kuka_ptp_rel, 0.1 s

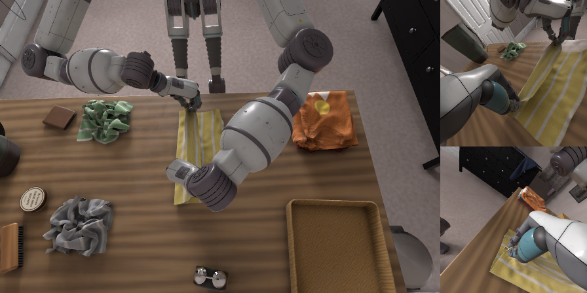R joints 73 40 -63 127 72 -70 -17, 478 29 868, 0 0 -100, -3 100 0, 0, tips 21 47 153, 31 64 155, 3 60 154. L joints 98 26 -72 68 108 -86 -80, 786 55 898, -2 0 -100, 47 88 -1, 0, tips 21 -48 154, 30 -63 154, 11 -63 156. Torso joints 443. Base. Camera 1000 196 1641, -41 -6 -91, -1 100 -6

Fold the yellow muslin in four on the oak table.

R: PTP_REL {A1 -0.18, A2 -0.55, A3 -0.34, A4 -0.26, A5 -0.65, A6 0.08, A7 0.22}
L: PTP_REL {A1 -0.28, A2 0.40, A3 -0.07, A4 0.14, A5 -0.49, A6 -0.11, A7 -1.22}
